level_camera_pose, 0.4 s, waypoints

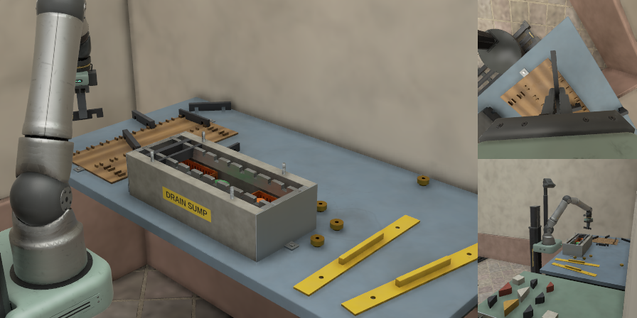R -425 665 1752, -1 100 0, -21 0 98, 8. Base. Camera 777, -1 42 91, 100 2 0
R394666688499600500479500598008 B500500500

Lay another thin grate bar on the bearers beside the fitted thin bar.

R410655674497600499468500595000
